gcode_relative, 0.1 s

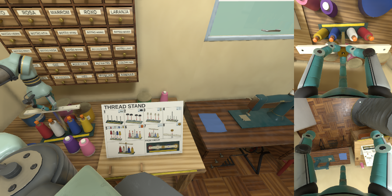R 336 -336 1406, 0 0 -100, 0 100 0, 142, tips 0 -82 147, 71 41 147, -71 41 147. L 186 726 1084, -1 -1 -100, -96 28 0, 21, tips 0 17 145, 15 -7 145, -18 -10 146. Base. Camera 93 50 1536, 63 43 -65, 57 -82 0

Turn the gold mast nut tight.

T2 G91 G1 X0.0 Y0.0 Z0.0 A0.0 B-0.2 C-7.4 S6.2
